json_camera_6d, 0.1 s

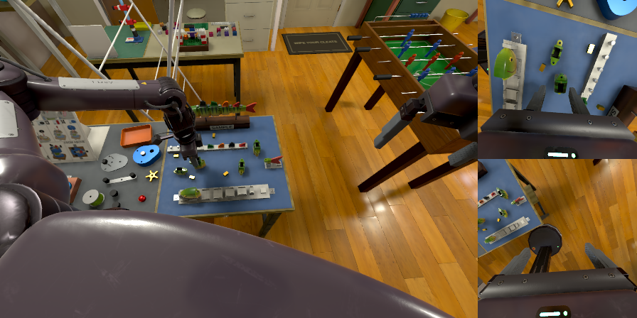R 309 -17 325, 0 52 86, 95 26 -16, 110. L -167 -7 713, 1 52 86, -21 -83 51, 46. Base. Head 18 59. Camera 1499, 0 -51 -86
{"right": {"position": [0.309, -0.017, 0.325], "rotation": [0.302, -0.817, 0.491, 0.953, 0.258, -0.157], "gripper": 0.110}, "left": {"position": [-0.167, -0.007, 0.713], "rotation": [-0.977, 0.188, -0.099, -0.212, -0.835, 0.508], "gripper": 0.046}, "base": [0.000, 0.000, 0.000], "head": [0.307, 1.028]}

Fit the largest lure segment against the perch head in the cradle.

{"right": {"position": [0.309, -0.017, 0.324], "rotation": [0.302, -0.818, 0.490, 0.953, 0.259, -0.156], "gripper": 0.110}, "left": {"position": [-0.167, -0.008, 0.722], "rotation": [-0.976, 0.189, -0.106, -0.217, -0.838, 0.501], "gripper": 0.046}, "base": [0.000, 0.000, 0.000], "head": [0.307, 1.028]}
